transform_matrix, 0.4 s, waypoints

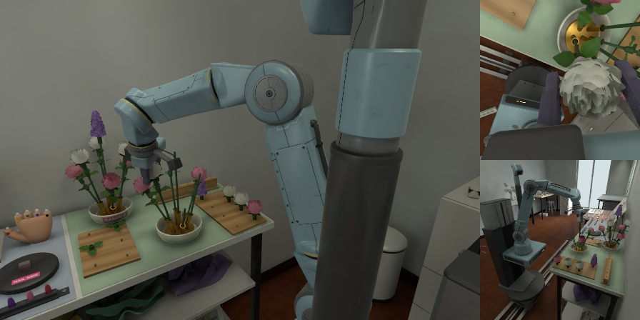R 519 179 227, 27 -9 -96, 63 -74 25, 51. Base. Camera -179 392 534, 76 -55 -35, -59 -81 0
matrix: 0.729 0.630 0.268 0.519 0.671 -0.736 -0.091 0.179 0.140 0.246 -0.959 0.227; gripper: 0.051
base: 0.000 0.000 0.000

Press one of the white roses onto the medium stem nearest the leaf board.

matrix: 0.734 0.631 0.251 0.520 0.666 -0.740 -0.089 0.179 0.129 0.233 -0.964 0.228; gripper: 0.042
base: 0.000 0.000 -0.001
